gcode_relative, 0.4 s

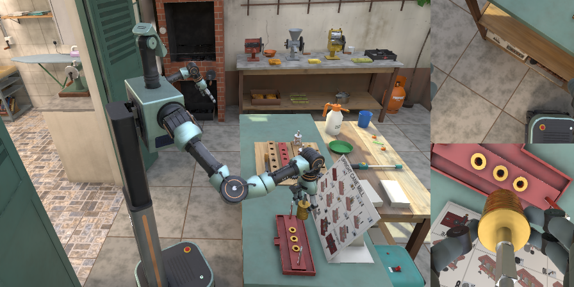R 473 -547 221, 0 -1 -100, 1 100 -1, 39, tips 0 -28 145, 12 28 146, -12 28 146. L 545 488 309, 44 0 -90, 0 -100 0, 126, tips 0 75 145, 12 -74 147, -12 -74 147. Base. Camera -232 -1189 1100, 37 76 -53, 89 -45 -4

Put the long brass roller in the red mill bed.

T1 G91 G1 X-23.4 Y-5.2 Z-78.0 A0.6 B0.1 C-0.5 S23.7
T2 G91 G1 X-1.1 Y-0.5 Z0.6
